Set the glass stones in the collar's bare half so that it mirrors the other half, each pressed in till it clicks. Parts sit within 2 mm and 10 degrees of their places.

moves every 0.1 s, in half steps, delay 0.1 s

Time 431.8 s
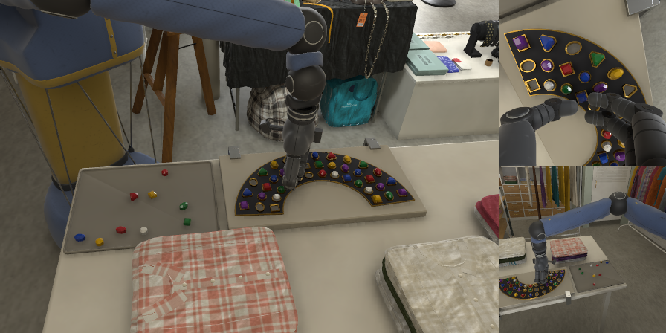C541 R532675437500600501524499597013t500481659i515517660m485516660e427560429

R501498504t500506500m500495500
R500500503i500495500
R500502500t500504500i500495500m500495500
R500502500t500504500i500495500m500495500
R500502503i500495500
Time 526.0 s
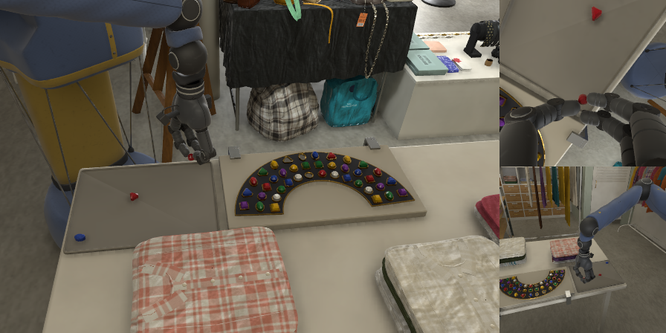C541 R478668449500600501440499580004t500484659i515515661m485507659e386547406

R606496497499508498500
R606496497499510498500
R606496497499510498500e580512542
R605498496499510498500e581512547
R605498496499508498500
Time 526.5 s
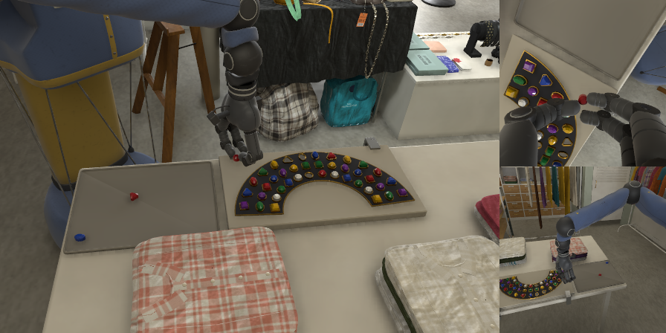C541 R506668448499600501447499585004t500484659i515515661m485507659e407550417

R606498495499508498500
R606498495498510497500
R605498496496510498500
R599504498497510500500e583518573
R589508498499508498500e576506578
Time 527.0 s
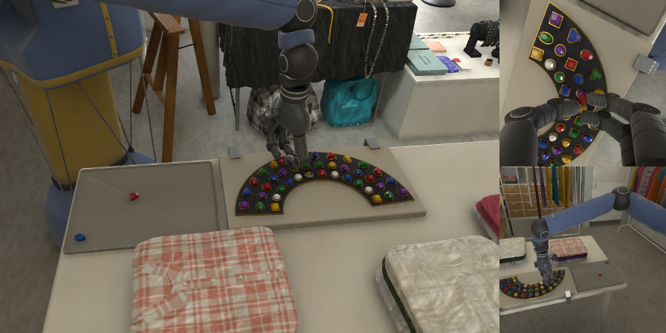C541 R533668447499600501455499589004t500485659i515515661m485507659e429554434

R570514497498508497500e563514563
R552518499498510497500e548528544
R530520500499508498500
R514518499499506498500
hold
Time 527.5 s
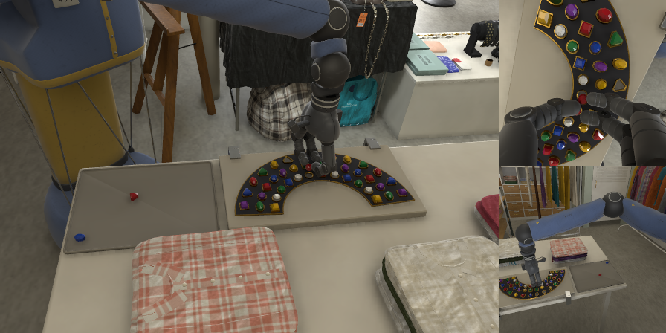C541 R546673446499600501461499592004t500485659i515515661m485507659e439558444

hold
R498496501499500498500
hold
R500500503
R500508503500502500500
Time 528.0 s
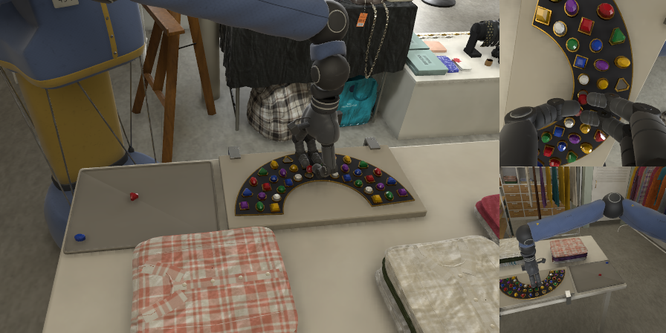C541 R546674446500600500461500592004t500485659i515515661m485507659e439558443

R498514501500504500500
R500514500
R500510500
R500508503
R500504503
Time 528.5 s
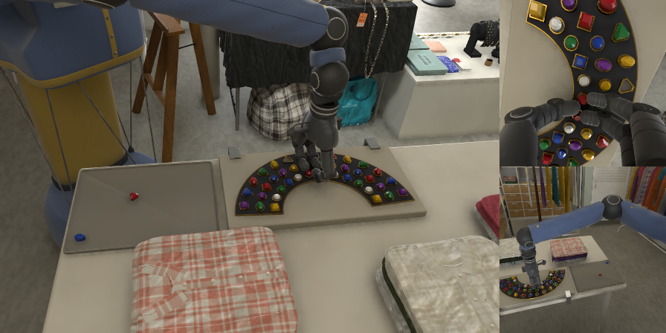C541 R546677445500600501463500593004t500485659i515515661m485507659e439561443

R500502503
hold
hold
Ri500494497
R498500501498502501500t500502499i500496498
R498498501t500501499i500499499
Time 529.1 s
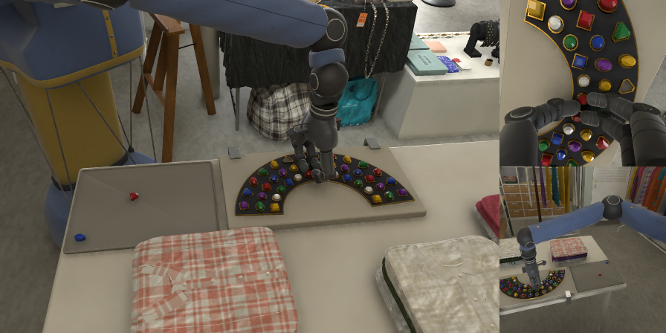C541 R546678446501600500463500593004t500485659i515515661m485507658e439561443

R500494503t500499500i500501500m500501500
R500484503t500498500i500503500m500502500
R498474504t500496500i500504500m500504500
R498478504t500497500i500502500m500508501
Ri500500499m500508501
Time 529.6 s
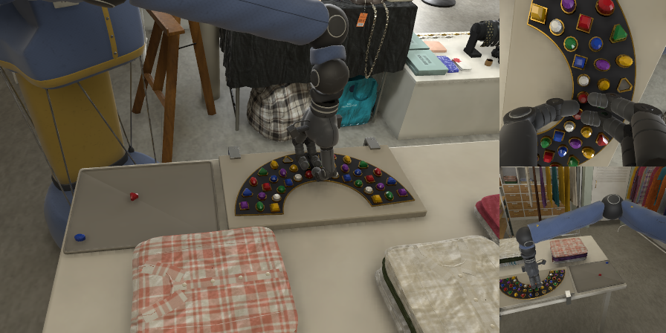C541 R545674446500600500464500593009t500482659i515518661m485509658e439559443

Rm500506501
R500498503
Rt500506500i500495500m500496501
R500498503
Ri500495500
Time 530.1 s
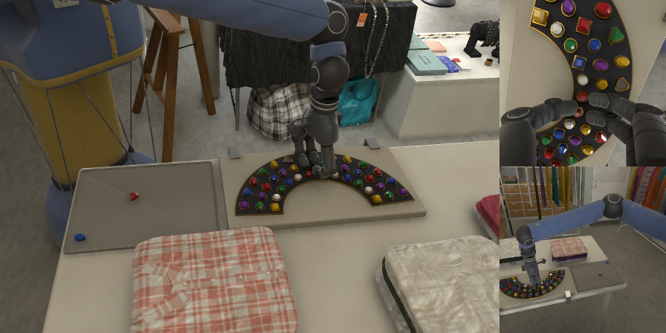C541 R545674446500600500464500593009t500483659i515516660m485514660e439559443

R500500503t500504500i500495500m500495500
R500500503t500504500i500495500m500495500
R500502503i500495500
Rt500499500i500499500m500499500
R501500504t500502499i500497499m500498499
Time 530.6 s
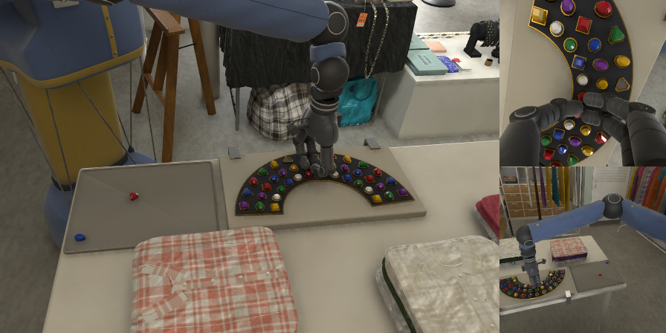C541 R545675446500600500464500593000t500490659i515509660m485508660e439560443

R501500504t500505496i500495497m500495497
R500502503t500509495i500493496m500493496
R498504501i500494496m500493496
R498506501t500505498i500496498m500496498
R500510503t500501500i500499500m500499500
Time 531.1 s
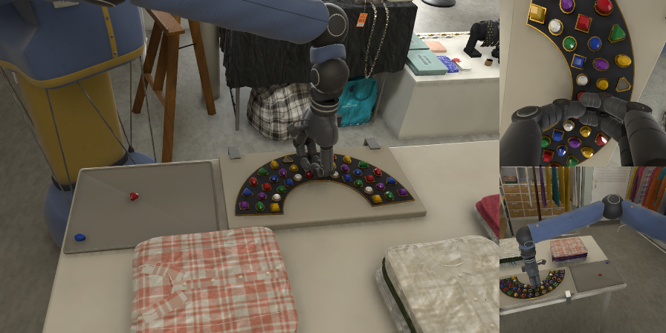C541 R546676446500600500464500593000t500493656i515505658m485504658e439560443

R500514503t500499501i500501501m500501501
R498522504t500500501i500500501m500499500
R498532504t500503499i500498500m500496498
R500538503t500506498i500496499m500494497
R498538504i500496500
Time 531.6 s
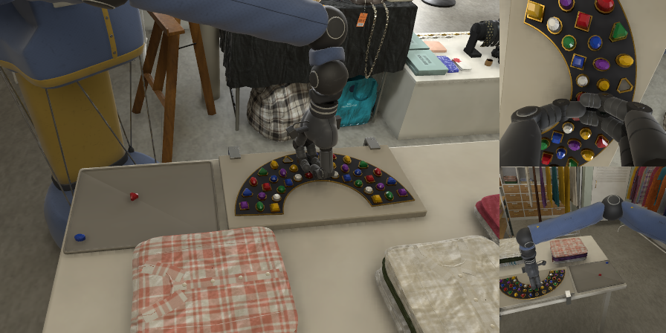C541 R546677446500600499464501593000t500493654i515505656m485505658e440562443

R498532504t500503501i500498502m500496499
R500516503t500500503i500500504m500498501
R500496503
R500480503
R497468502m500499500
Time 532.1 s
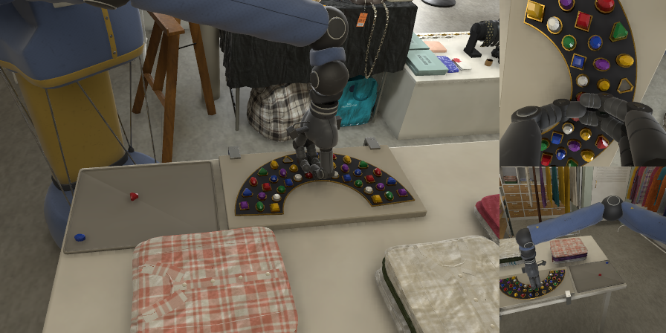C541 R546677446500600500464500593000t500493656i515505658m485505659e440561444

R491460502i500499500m500499499e493476500
R490462500
R494478502t500502499
R498492501i500498499
Rt500503499m500498499
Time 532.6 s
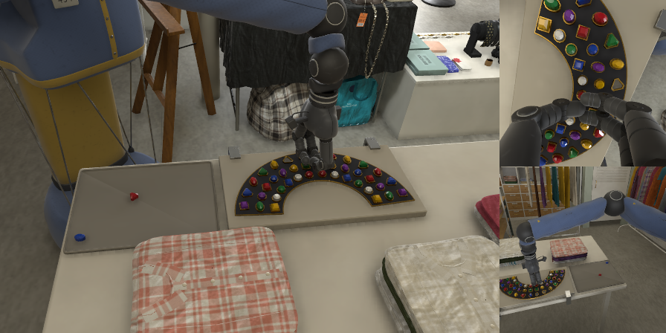C541 R544670446500600500464500593000t500493657i515505659m485505660e437556443

R500498503
Rt500500501i500499500m500500499
Rt500499501i500501500m500501500
R492494499t500498501
R478488494500502500500t500494501i500506501m500506501
R459484486499506498500t500488501i500512501m500512500
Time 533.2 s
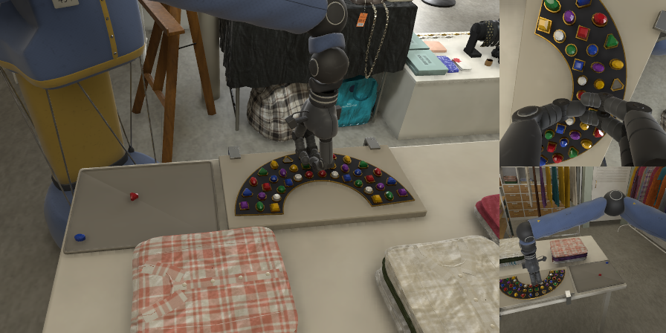C541 R543670445500600500464500593000t500492658i515506660m485506660e435555441

R436488478497510500500t500487501i500513501m500513500
R418494472497512500500t500491500i500510500m500510500
R403498465497514500500
R395498461497514500500e414486430
R393498461497512500500
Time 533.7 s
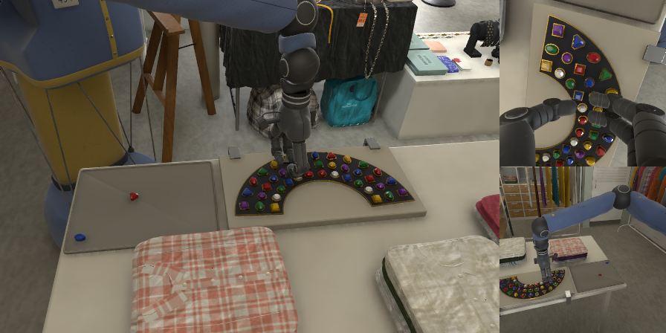C541 R524668438502600497473503596019t500479659i515520660m485520660e416550424

R391498462498512501500
R392498464498512501500
R393498461497512502500e411494449
R393498461497512502500e411492455
R394498463497512502500e410496458
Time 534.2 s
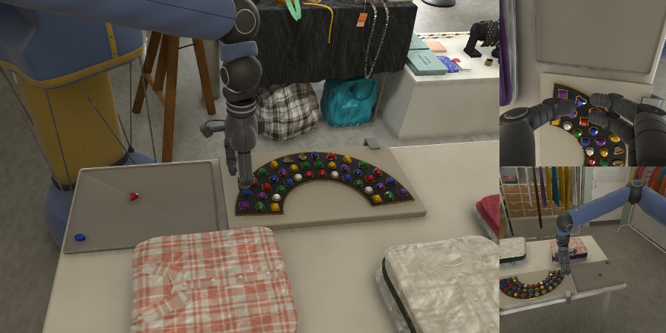C541 R496668427502600494484506599019t500478659i515520660m485520660e391547408

R393498461498514501500e406500458
R393498461498514501500e404500463
R393496461496512501500
R393496461496512501500
R394496463497512502500
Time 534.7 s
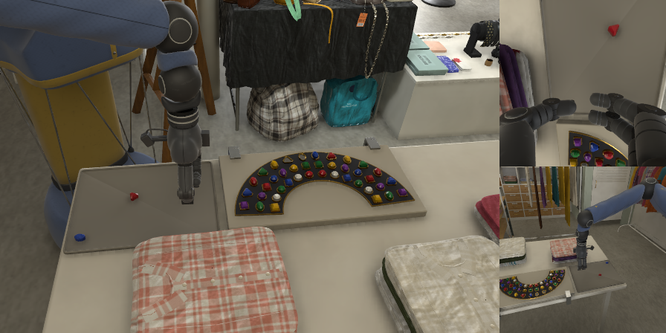C541 R468668415502600491495509599019t500478659i515520660m485520660e364547398

R394498463497512502500e404504480
R395498461497512502500e402502484
R393498461497514502500e399506486
R393502461497514502500e400514488
R399510463497512502500e404518490
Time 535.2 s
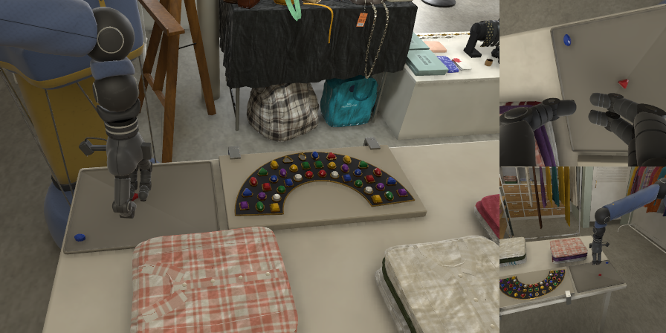C541 R439668404500599488507512599019t500478659i515520660m485520660e337548394

R407522467497512502500e416526491
R425532474497512502500e434528492
R445538481496514501500
R464536489496512501500
R483526498497508502500
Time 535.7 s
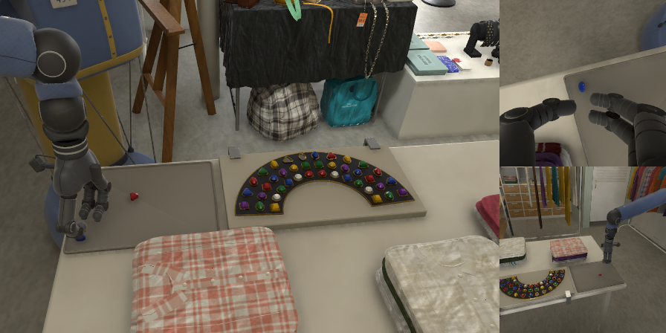C541 R419676396498599486519514597019t500478659i515520660m485520660e322554392

R496516501498506501500
hold
hold
hold
hold
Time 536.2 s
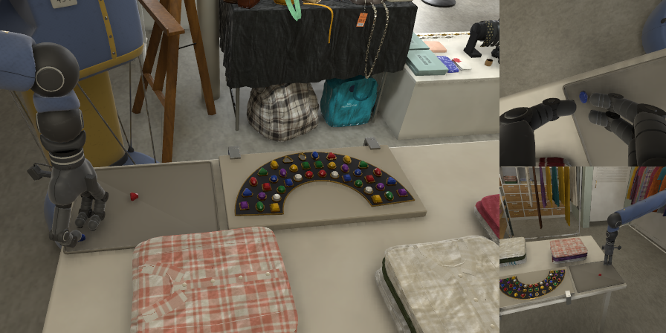C541 R418679396497599485522515596019t500478659i515520660m485520660e322555392

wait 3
R501508502
R503520500
R501520502
R501512502
hold
hold
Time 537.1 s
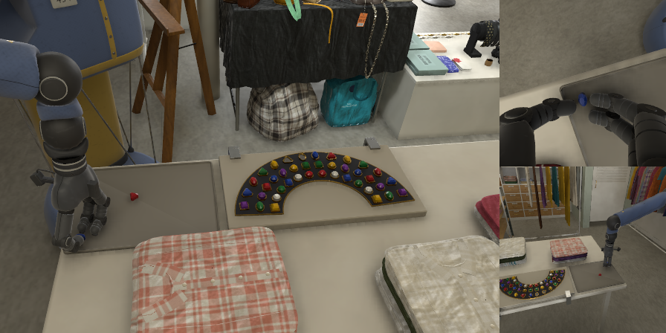C541 R419684396497599485522515596019t500478659i515520660m485520660e324558391

hold
R500498503t500506500i500495500m500495500
hold
Ri500495500m500495500
Rt500503500i500495500m500495500
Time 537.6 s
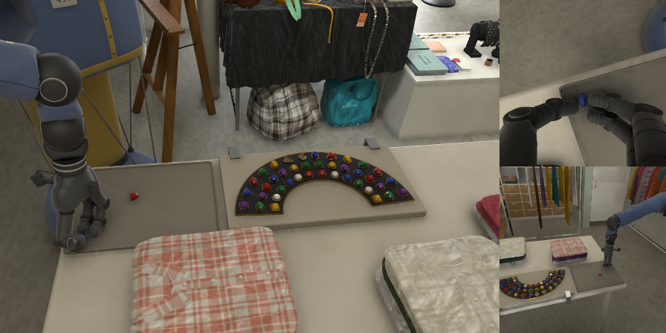C541 R418684396497599485522515596010t500484658i515516660m485516660e323558391

Rt500503500i500495500m500495500
Rt500503500i500495500m500495500
Rt500498500i500500499m500495500
Rt500500499i500498499m500498500
Rt500502498i500497498m500499499
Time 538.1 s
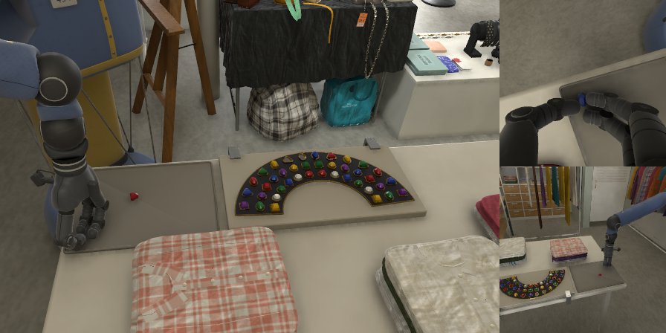C541 R418684396497599485522515596005t500484659i515514660m485509660e323558391

Rt500504498i500496498
R500492503
R500486503m500499499
R505474504498494501500e502488503
R512460509498482501500e499476506
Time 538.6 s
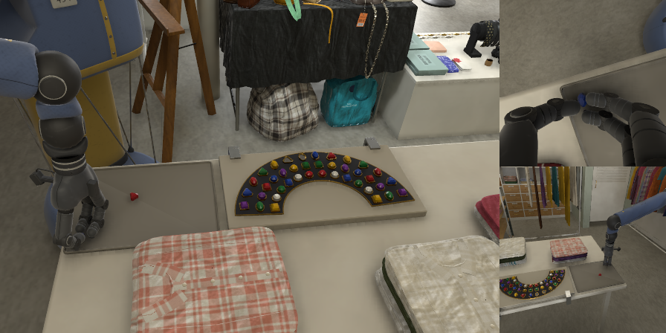C541 R419681396497599485520515597005t500484659i515514661m485509659e323556391

R528448517500472500500e509470508
R546446528500470500500
R567450539500468500500
R582462548500468500500
R591472551500468500500e584480509
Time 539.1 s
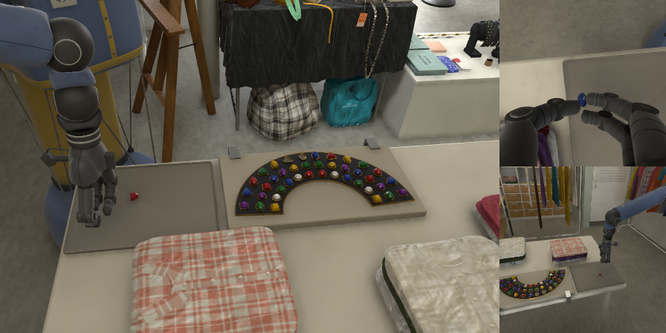C541 R432670403501599484494516599004t500485659i515514661m485509659e333548394

R597484555500470500500e591482511
R595492556500470500500e592488513
R595496556500468500500e590496512
R597496555502468499500e586498515
R597498555502470499500e586500518
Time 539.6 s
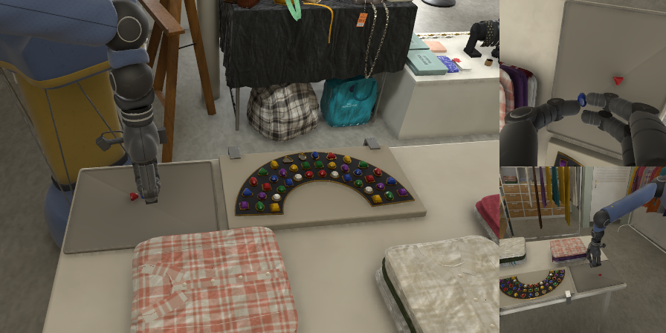C541 R458668417505599485466515593004t500485659i515514661m485509659e358544398

R594498554500470497500e584500522
R597498555500468497500
R598496556499468498500
R597496555499468498500
R597496555500468500500e583502533
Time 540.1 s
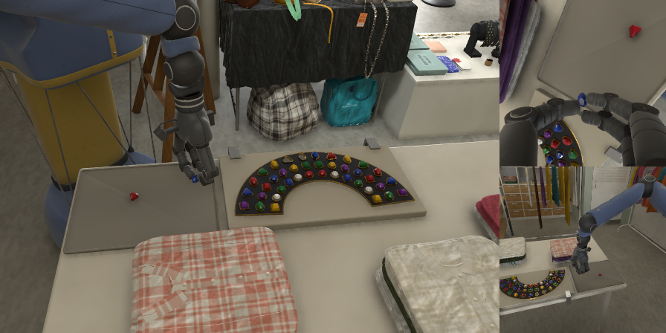C541 R483668432509599487441516579004t500485659i515514661m485509659e382544406

R594498554502470499500e581502537
R598498556500470497500e580504540
R595498556500470497500
R595496556499468498500
R595496553499468498500
